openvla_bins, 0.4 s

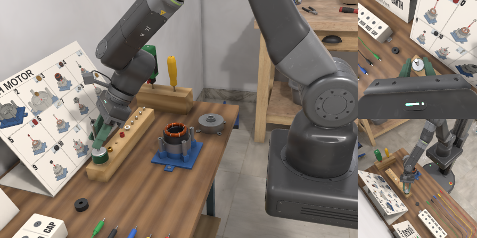R -214 54 840, -49 84 22, -42 -45 79, 32. Camera 579, -7 -85 -52

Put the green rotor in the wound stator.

128 128 128 128 128 128 0
